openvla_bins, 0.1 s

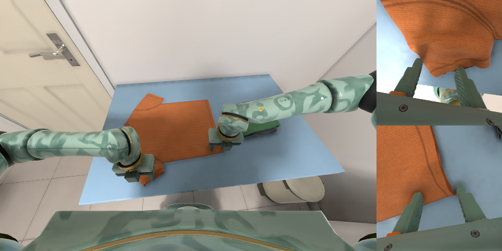R 128 93 520, 0 55 84, 100 -1 0, 50. L -161 189 455, 1 69 72, 100 -4 2, 50. Base. Head 0 56. Camera 507, 0 -56 -83

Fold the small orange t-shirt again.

128 126 126 128 133 135 117 128 126 126 127 131 133 115 128 128 128 128 128
